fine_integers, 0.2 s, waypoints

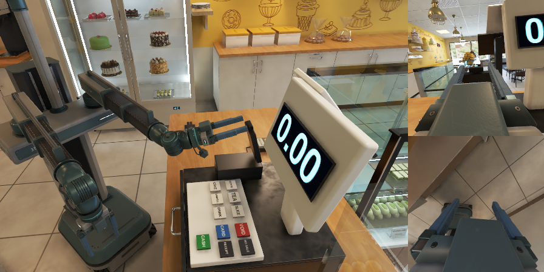R 737 -252 936, 0 0 -100, 0 -100 0, 80. L 944 208 1234, 69 68 25, 70 -72 1, 56. Camera 1305 -400 1654, -54 63 -55, 77 64 -3
73707,-25189,93622,-31393,-9,27,8000,94387,20753,123377,-15056,-6228,-19518,5632

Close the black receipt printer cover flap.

73704,-25186,93624,-31395,-10,25,8000,95564,22090,123224,-15096,-6240,-19486,5636
